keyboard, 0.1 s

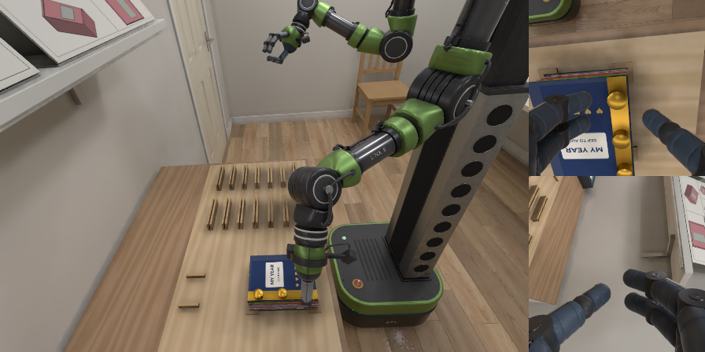R 1 237 993, -70 21 -68, -15 -98 -15, 11, tips 0 -14 145, 12 14 147, -12 14 147. L 54 543 309, 1 100 7, -19 7 -98, 45, tips 0 31 145, 12 -30 147, -12 -30 147. Base. Camera 1452, -4 62 79, 100 7 0

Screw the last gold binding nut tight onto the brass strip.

L> d9 r16 s2
